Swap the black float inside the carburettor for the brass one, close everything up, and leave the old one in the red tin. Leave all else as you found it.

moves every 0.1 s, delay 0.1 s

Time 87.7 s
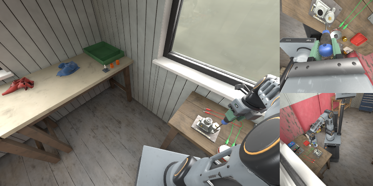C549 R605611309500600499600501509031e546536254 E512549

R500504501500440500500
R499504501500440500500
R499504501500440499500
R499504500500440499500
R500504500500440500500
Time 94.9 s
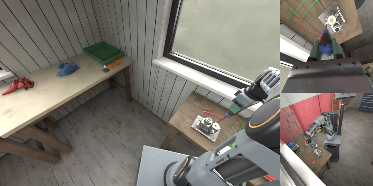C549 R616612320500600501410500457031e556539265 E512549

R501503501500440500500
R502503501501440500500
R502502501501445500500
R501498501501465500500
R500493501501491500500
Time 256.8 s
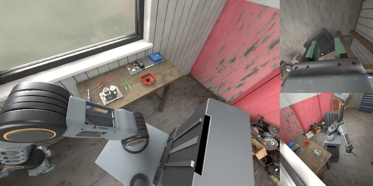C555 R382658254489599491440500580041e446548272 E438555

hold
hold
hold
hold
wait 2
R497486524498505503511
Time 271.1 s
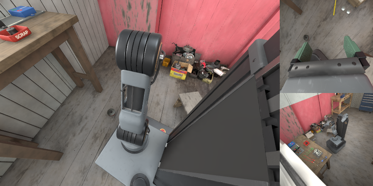C555 R499628399470582548585500553094e496538306 E438555

R442532506499480501500
R443534502499480501500
R445535499499482501500
R445536497499482501500
R445538495499482501500
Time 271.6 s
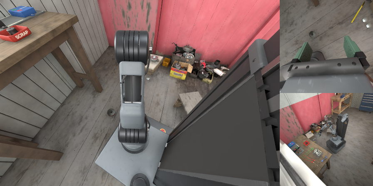C555 R468646401454583532560502580094e490545322 E438555

R447539493500483501500
R449541491500483501500
R452543489500483500500
R454545486500484500500
R456547484500485500500
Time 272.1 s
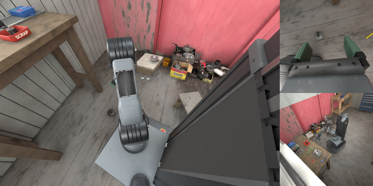C555 R440668396446583515532503595094e478557337 E438555

R458548482500485500500
R461549480500485500500
R466551478500486499500
R471553476500488499500
R478556472500489499500
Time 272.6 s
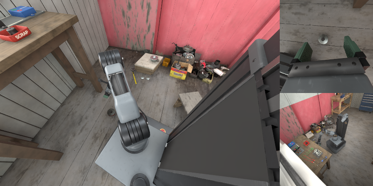C555 R419695386445584500505503600094e463577347 E438555

R486556470500489499500
R492558470500490498500
R495558473500492498462
R498561482502493500500
R500560491504495501500
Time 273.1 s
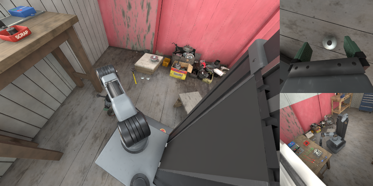C555 R412727370448585490487504599094e451601351 E438555

R500542497503497500500
R500520500
R500507501
R500503500
hold
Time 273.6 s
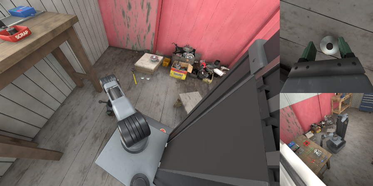C555 R412743369448585491483500599062e450619351 E438555

hold
hold
R502512502500500500494
R503524503500500500491
R503528502
R502524502
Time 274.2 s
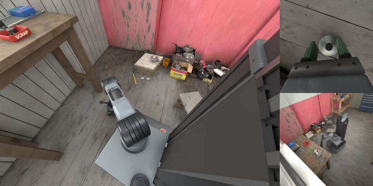C555 R413748370448585491483500599056e451625351 E438555

R502519501
R501514501
R500507501
hold
R500500500
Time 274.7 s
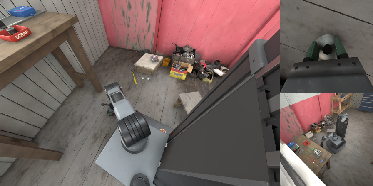C555 R414758370448585491483500599047e453635349 E438555

R500500500500501500460
R500500500500501501460
R500500500500500500460
hold
R500500500500500500460
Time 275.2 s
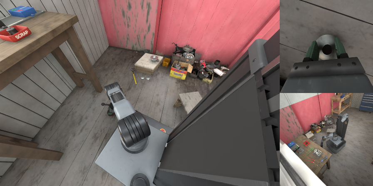C555 R414758370448585491484500599046e453635349 E438555

R500500500500500500464
hold
hold
hold
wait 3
R500487500
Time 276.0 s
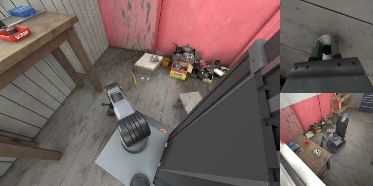C555 R414758370448585491483500599027e453635349 E438555

R500471500499501500500
R500454500498502500500
R500443499497503500500
R500437500497505500500
R500437500497505499500
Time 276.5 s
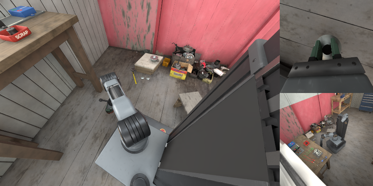C555 R414736370448585491488503599027e451616352 E438555

R499438500497504499500
R499437500497504500500
R500437500498505500500
R502437499499505500500
R504438498499504500500
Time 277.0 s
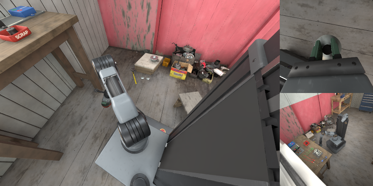C555 R414701370448585493497507600027e454583347 E438555

R505438497499504500500
R508437496499505499500
R510439495500505499500
R512439493500505500500
R514439492500505500500
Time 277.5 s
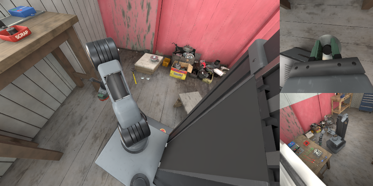C555 R418668368448585497506507600027e464556330 E438555

R516440492501506500500
R516441491502506500500
R516440491502506500500
R516440492502506500500
R517440492503506500500
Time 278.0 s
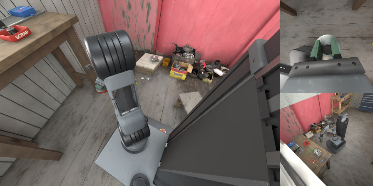C555 R427635363448585505517504598027e478538304 E438555

R516445492504505500500
R510465495502503500500
R503488499
R499498501500501500500
hold
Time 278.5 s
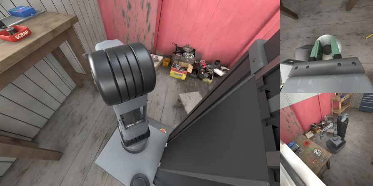C555 R433616360449585512523501597027e488534285 E438555

hold
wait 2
R500497500
R500493500e500493500
R500490500e499488501
R500488500e499486502
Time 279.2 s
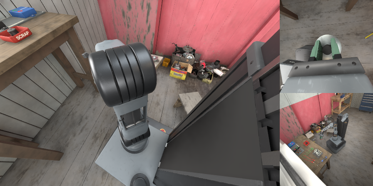C555 R432616360449585512524500597027e488535284 E438555

R500485500e500484501
R501481500e500481500
R501478500e500480500
R500476500e500479499
R500473500e501479498
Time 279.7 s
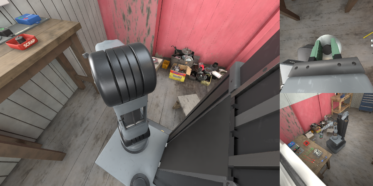C555 R433616360449585512524500597027e488536284 E438555

R500475500e501479499
R500479500e500479501
R500480500e500479501
R500478500e500479500
R500479500e500479500
